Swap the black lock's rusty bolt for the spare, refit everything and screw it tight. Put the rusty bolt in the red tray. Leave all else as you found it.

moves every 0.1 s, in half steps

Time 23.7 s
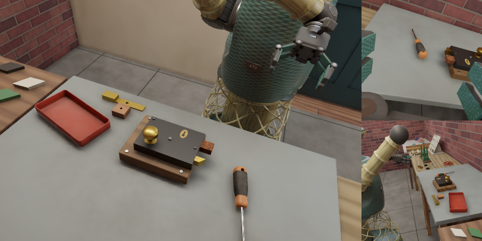C545 R582590387457532416410496544112e497521437

hold
Re506486510
Re518466524
Re525452536
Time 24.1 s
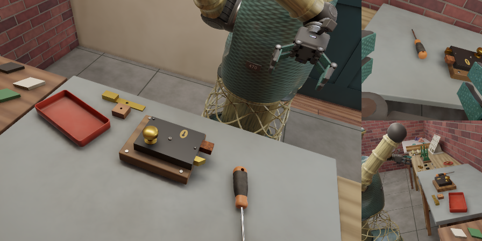C545 R581590387457532415410496544112e498518439

Re530450540
Re530452540
Re531454542
Re532454543
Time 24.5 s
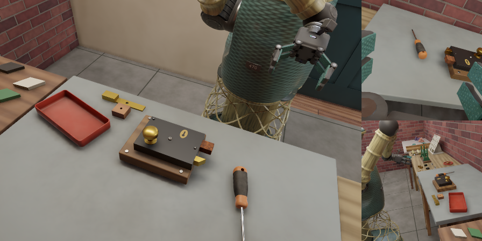C545 R582590387457532415410496544112e505507447

R501498502e534456542
Re536458541
Re537460543
Re540462544
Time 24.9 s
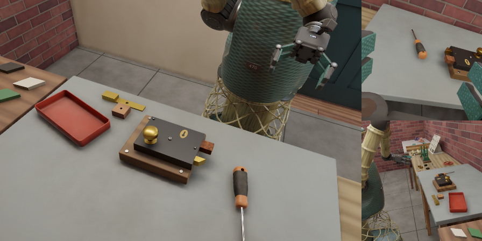C545 R581590387457532415410496544112e513498456

R504504491505492508460e529472534
R506512472513476525460e508488516
R505520452522462543460
R501526438529450560464
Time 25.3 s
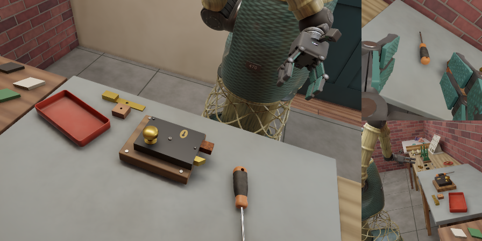C545 R582593379467533412407471524065e516495461

R499530432530442569500
R495530429526440574500e488500510
R488532429524440575500e497494514
R482530431522442576500e504492514
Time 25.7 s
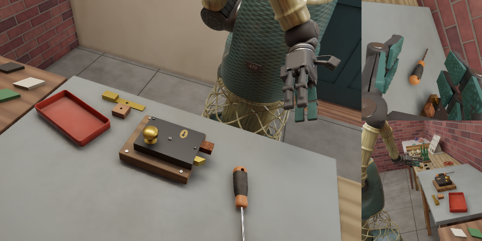C545 R581599366485537408430430484058e515494462

R476530432518442576500e513488513
R470530434516442577500e527486513
R467530438517444579500e541484512
R462528441517444579500e556482509
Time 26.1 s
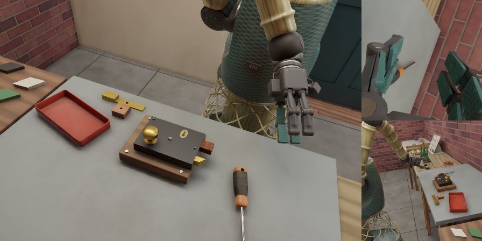C545 R575606352500544410491411456058e521492465

R457528444517444579500
R452526447517444579500
R449526454519446578500
R445526459521448577500
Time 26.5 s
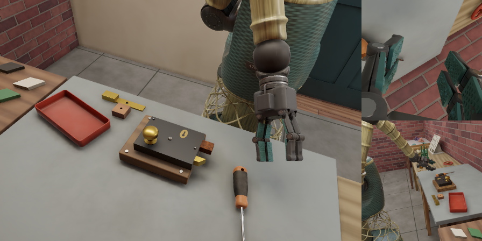C545 R565612341506557418559432457058e536489464

R441524464521448577500
R439522468522448576500
R442518475525452569500
R453514485523460559500
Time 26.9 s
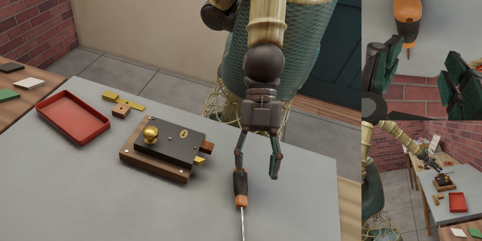C545 R551617333499574433598487484058e551491460

R467508493515474538500
R485504498506490517500
hold
hold
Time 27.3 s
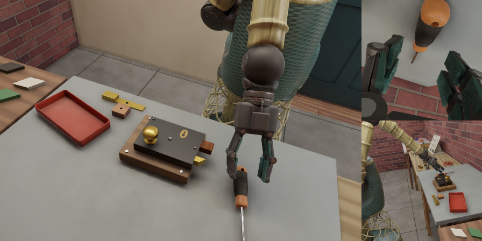C545 R548618333495576436600500492058e556492458

hold
hold
hold
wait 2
Re490500499
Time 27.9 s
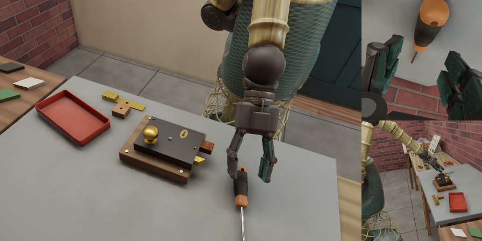C545 R548618333495576436600500492058e557492458

hold
hold
hold
hold
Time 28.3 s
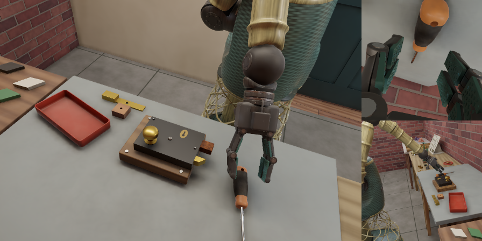C545 R548618333495576436600500492058e556492458

Re487500499
hold
hold
hold
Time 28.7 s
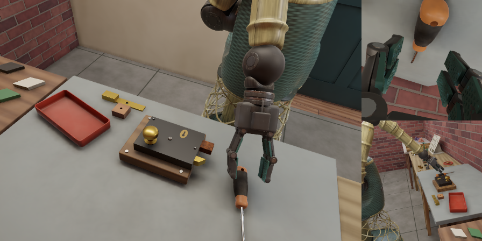C545 R548618333495576436600500492058e554492458

Re486500500
hold
R500500500
hold
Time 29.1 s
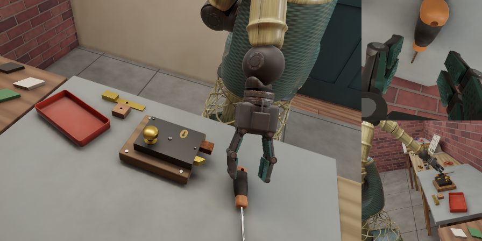C545 R548618333495576436600500491058e552492458

Re480500498
Re474500500
hold
R500500500502500499500
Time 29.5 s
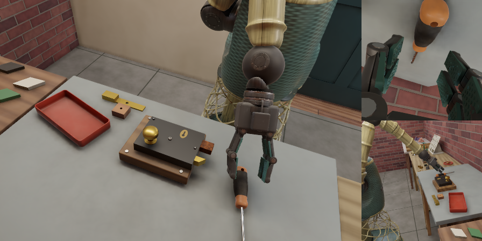C545 R548618333495576436600500491058e549492458

Re471500499
R498500501e471500499
Re468502499
Re458504498
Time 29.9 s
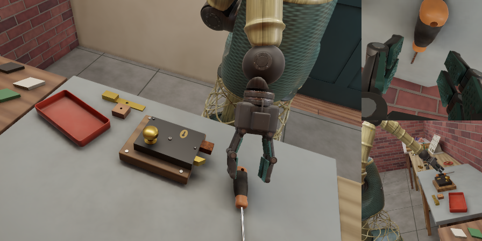C545 R548618333495577436600500491058e543492458

Re447506498
Re434508497
Re423514494
R500502500e416518494
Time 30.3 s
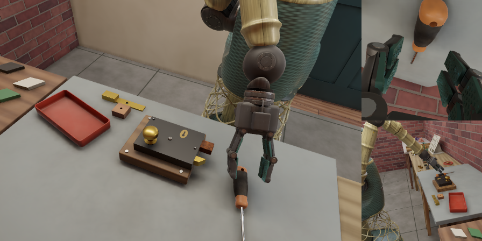C545 R548618333495577436600500491058e529493457

R500502500e410526493
Re406530494
R499502498e424528492
R499508498e463518490
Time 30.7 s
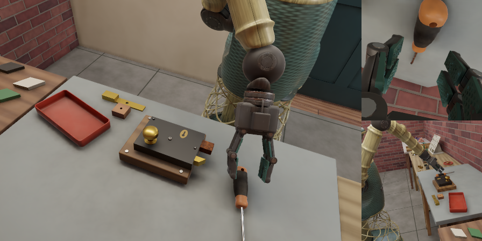C545 R548618333495577436600500491058e511499456

R499518498500502500500e492510488
R499526498
R496530498500502500500
R498524497
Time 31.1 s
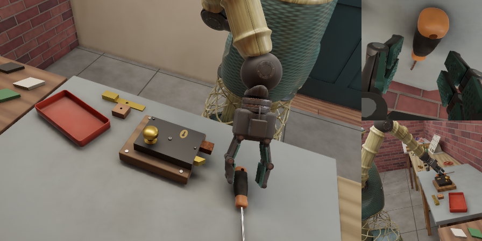C545 R548623332494577436599500490058e511501452

R500514500
hold
hold
R502500499
